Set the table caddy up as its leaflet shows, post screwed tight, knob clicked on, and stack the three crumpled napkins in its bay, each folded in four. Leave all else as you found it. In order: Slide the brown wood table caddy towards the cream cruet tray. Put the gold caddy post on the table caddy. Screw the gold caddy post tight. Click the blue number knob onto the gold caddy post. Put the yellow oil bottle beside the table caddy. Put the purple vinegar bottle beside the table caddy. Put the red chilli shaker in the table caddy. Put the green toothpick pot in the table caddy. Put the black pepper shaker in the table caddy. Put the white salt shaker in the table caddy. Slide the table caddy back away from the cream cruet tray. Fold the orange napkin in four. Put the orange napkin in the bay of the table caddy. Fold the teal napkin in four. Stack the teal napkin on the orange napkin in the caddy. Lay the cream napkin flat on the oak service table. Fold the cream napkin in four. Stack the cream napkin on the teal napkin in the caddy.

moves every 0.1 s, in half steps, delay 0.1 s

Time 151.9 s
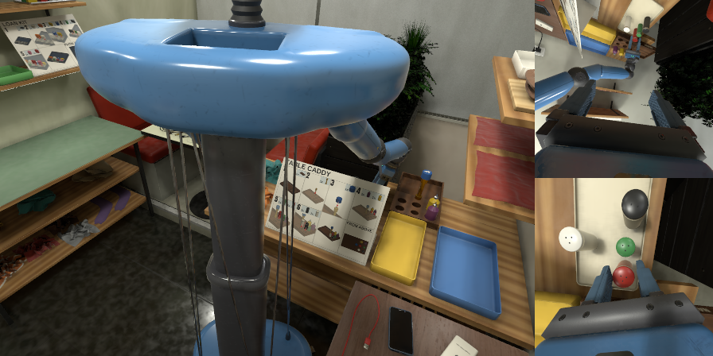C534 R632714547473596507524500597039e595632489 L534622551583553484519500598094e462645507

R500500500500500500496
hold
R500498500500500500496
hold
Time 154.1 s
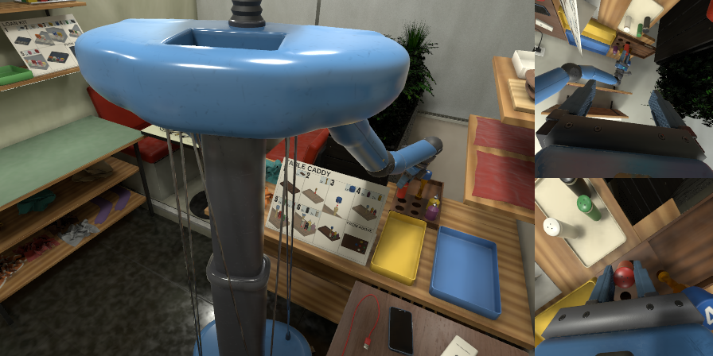C534 R656700533484596523582500557035e600637475 L534622551583553484519500598094e462645507

R535496482501534498500
R533498484500534500500
R533500484500534500500
R530502487500532500500
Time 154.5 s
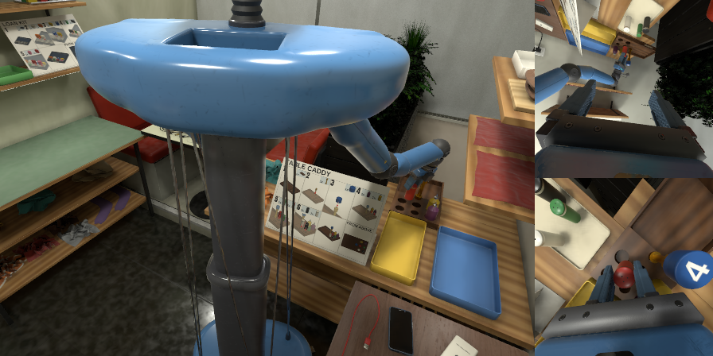C534 R665700529491596527595500531035e602637472 L534622551583553484519500598094e462645507

R528500491500532500500
R527500494500534500500
R524504498501534498500
R520518498499528497500
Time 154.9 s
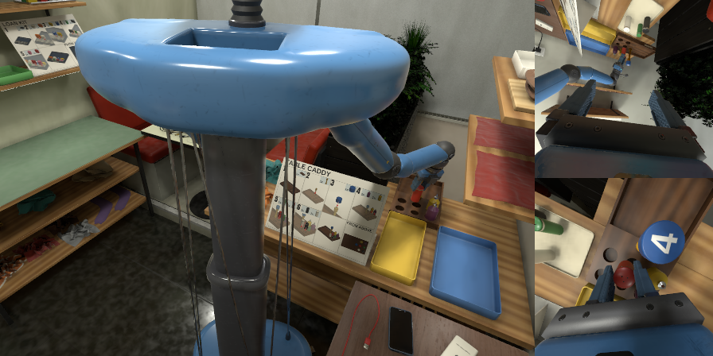C534 R671700527497596528600501509035e603636472 L534622551583553484519500598094e462645507

R515528499498520499500
R508520501500512500500
hold
hold
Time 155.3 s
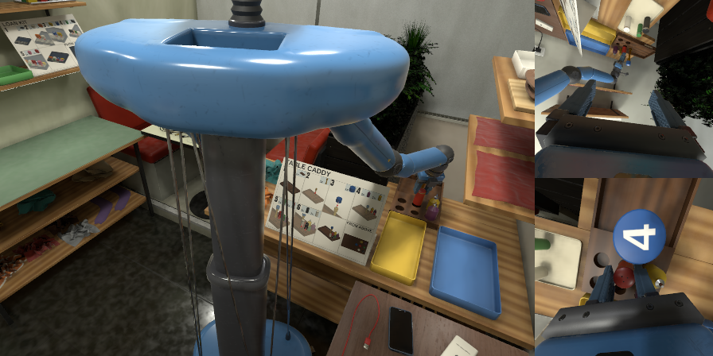C534 R674705527502596527600500492035e604635472 L534622551583553484519500598094e462645507

hold
hold
R500498500
R500502500
R502506501
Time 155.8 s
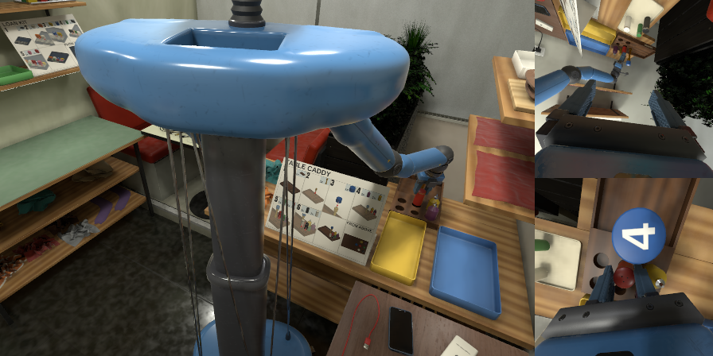C534 R674705527502596528600500492035e604635472 L534622551583553484519500598094e462645507

R502510501
R500512500
R500514500
R500516500
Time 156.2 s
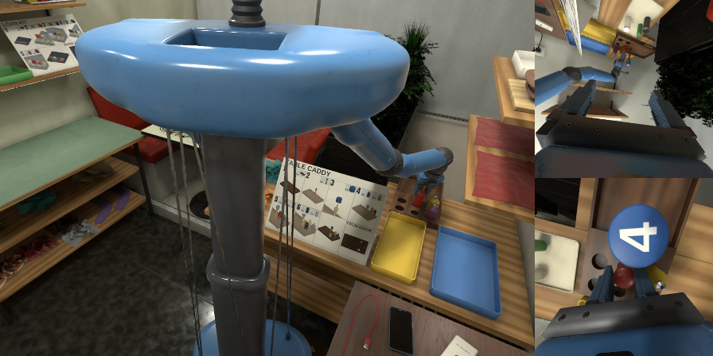C534 R675707527502596528600500492035e605634473 L534622551583553484519500598094e462645507

R500516500
R498518499
R498516499
R500512500
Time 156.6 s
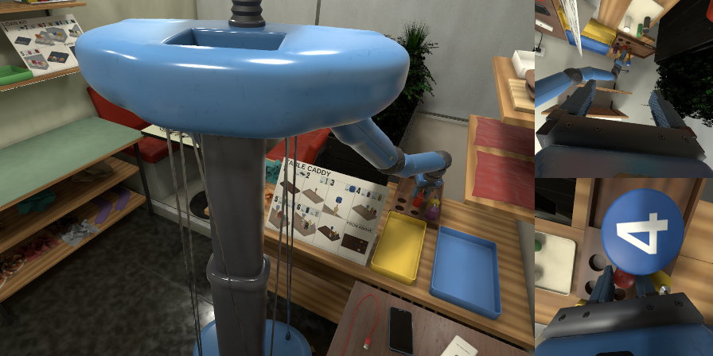C534 R674712527502596528600500492035e606632474 L534622551583553484519500598094e462645507

R500506500
hold
hold
hold
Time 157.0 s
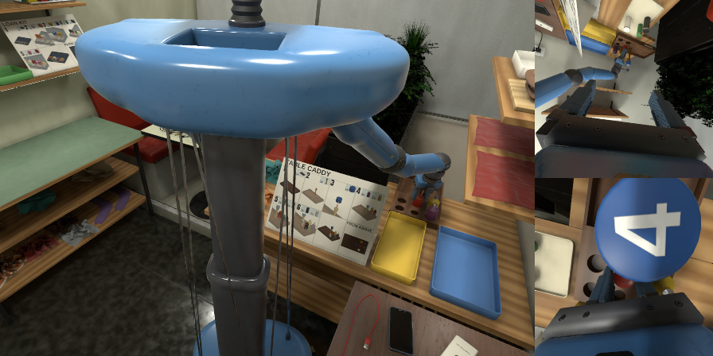C534 R675713527503596528600500492035e607632474 L534622551583553484519500598094e462645507

R500500500500500500510
R500498500
hold
hold
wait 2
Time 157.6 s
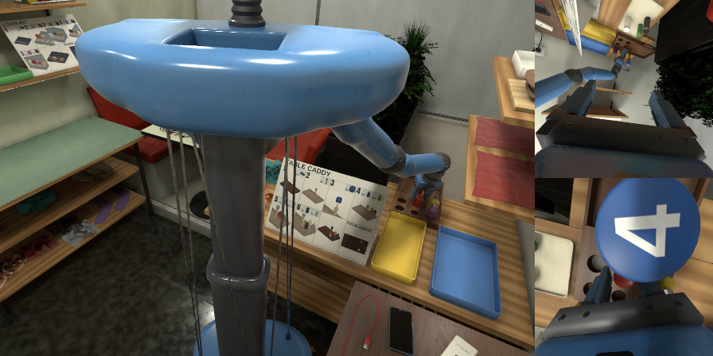C534 R675713527502596528600500492045e607632474 L534622551583553484519500598094e462645507

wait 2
R500464500
R498434499499498502500
R486444497497488501500
R476472496494476500500
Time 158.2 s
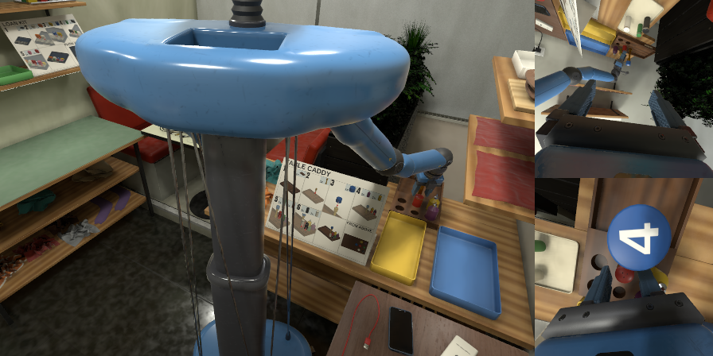C534 R675706528502596528600500492045e605634473 L534622551583553484519500598094e462645507

R471488499494470500500
R468496502494468500500
R468500506494466500500
R471498511496466501497
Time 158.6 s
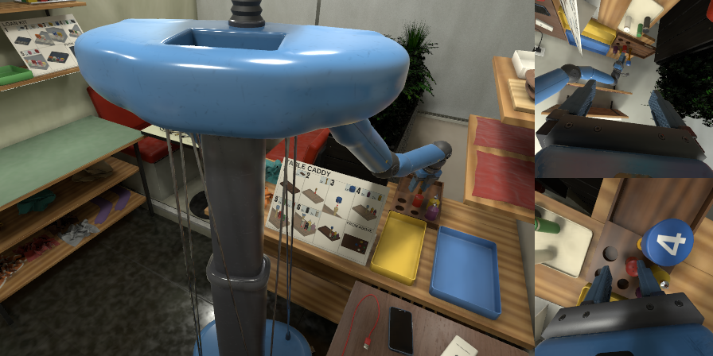C534 R668702527496597522599500517045e601637473 L534622551583553484519500598094e462645507

R470498515496466499500
R467498516498466499500
R465498518498468499500
R465496518498468499500
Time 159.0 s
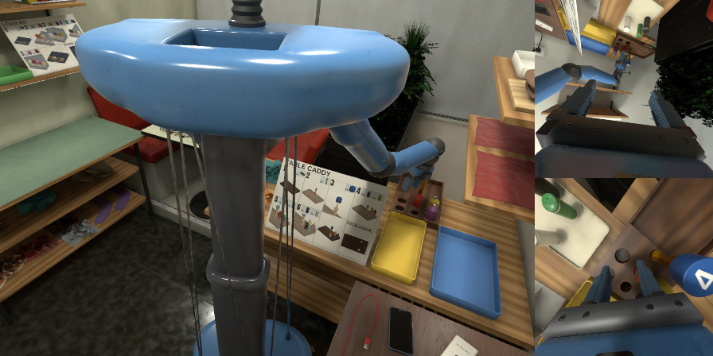C534 R661701531492598519591500542042e599638476 L534622551583553484519500598094e462645507

R466498520500466500500
R465498522499466502500
R463498523499466502500
R461498523500466500500
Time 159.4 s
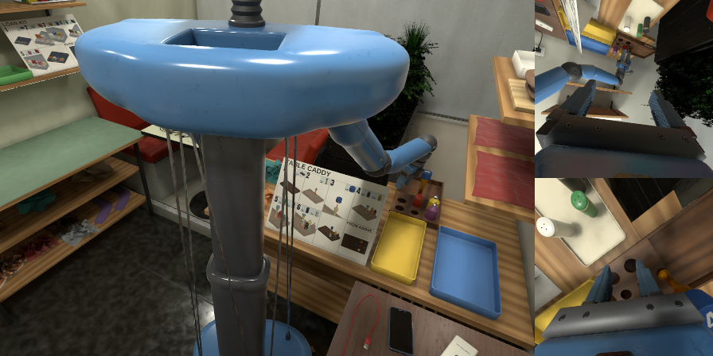C534 R653701535487598515577500564042e597638479 L534622551583553484519500598094e462645507

R459498522502468501500
R459498522502468501500
R458496524500466500500
R458498524499466502500
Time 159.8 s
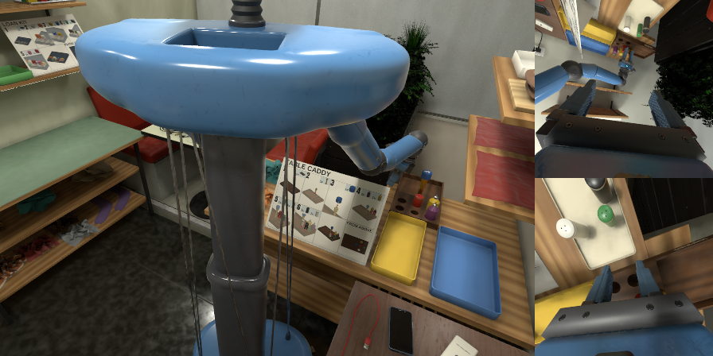C534 R644701540484598512558500581042e593639481 L534622551583553484519500598094e462645507

R456498525501466503500
R454498525501466503500
R454496525500468500500
R454496523500468500500
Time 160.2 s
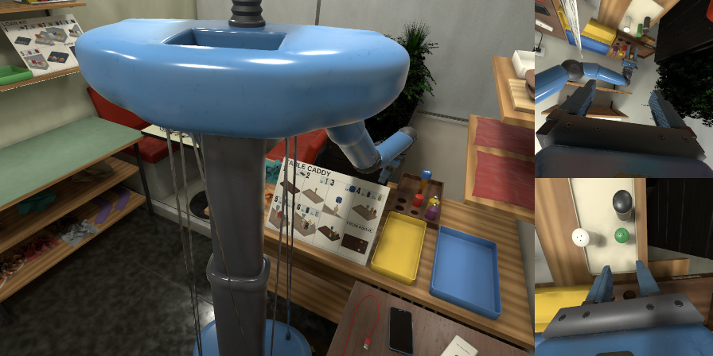C534 R635701545480598508538500592042e591639484 L534622551583553484519500598094e462645507

R452498522501466503500
R454500523501468503500
R466518518499476502500
R479536512499484502500
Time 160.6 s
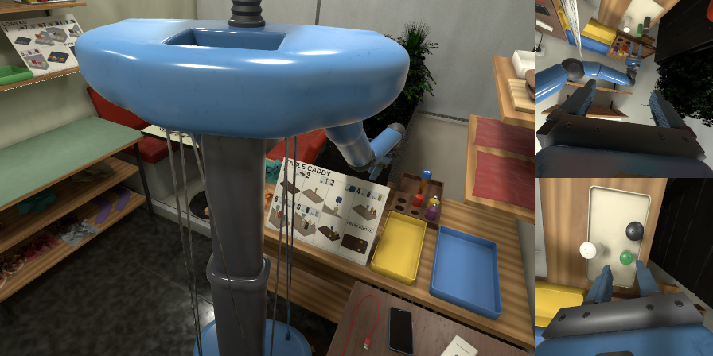C534 R625700550478598503514500599042e587639487 L534622551583553484519500598094e462645507

R488526504
R496508501500498500500
hold
hold
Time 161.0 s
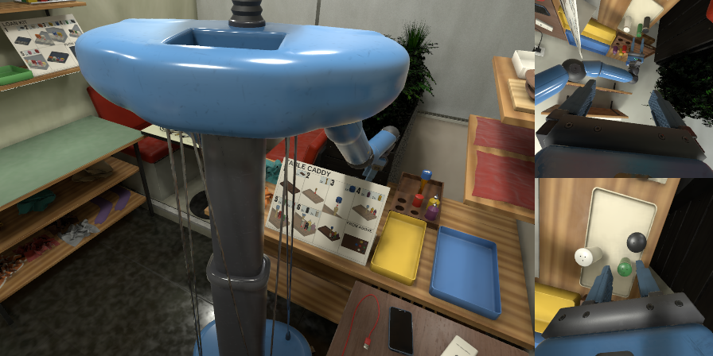C534 R622705552477597501506501600042e586638489 L534622551583553484519500598094e462645507

R501512498502500501500
R501526498
R501530498
R502528501501502498500
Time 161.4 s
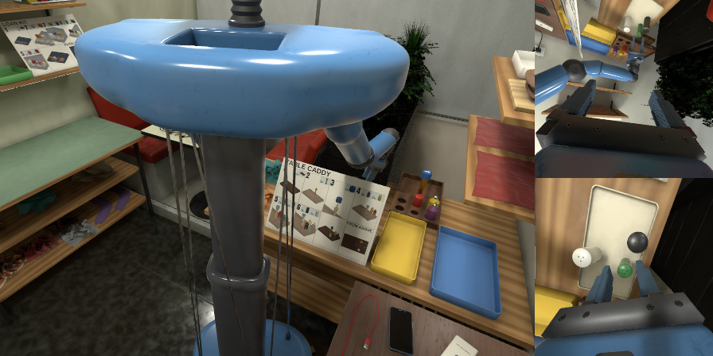C534 R622708552477597501506500600042e586638489 L534622551583553484519500598094e462645507

R502528501
R500526500
R500516500
hold
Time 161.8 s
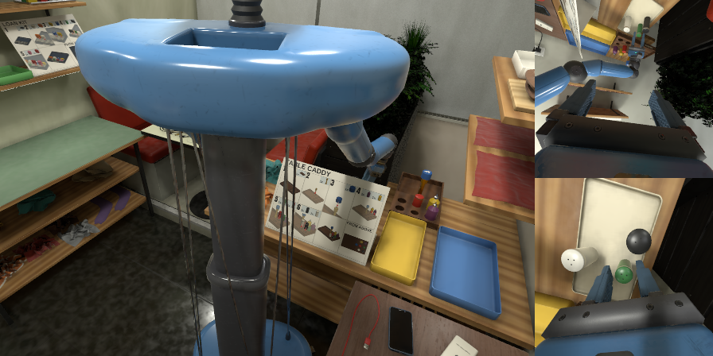C534 R622715552478597502507500600042e587636491 L534622551583553484519500598094e462645507

hold
hold
R498500499500500500496
hold
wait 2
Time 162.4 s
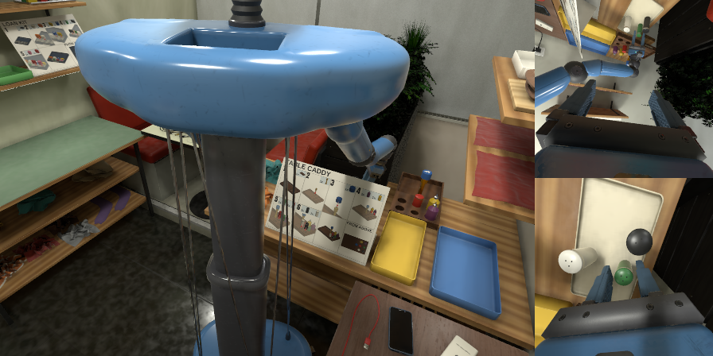C534 R622715552478597502507500600042e587636491 L534622551583553484519500598094e462645507

hold
R501498498500500500496
hold
R500500500500500500496
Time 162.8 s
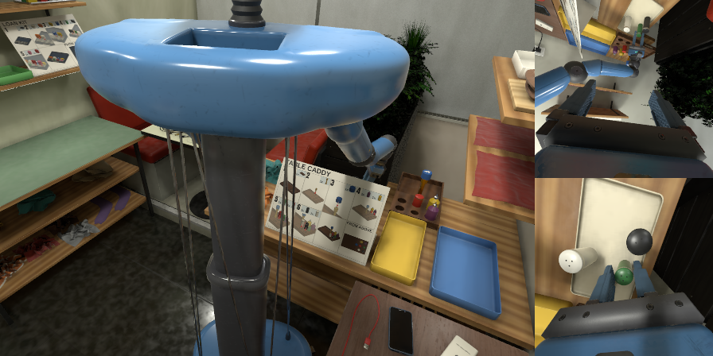C534 R622715552478597502507500600034e587636491 L534622551583553484519500598094e462645507

R500500500
R500498500500500500496
hold
R500500500500500500496
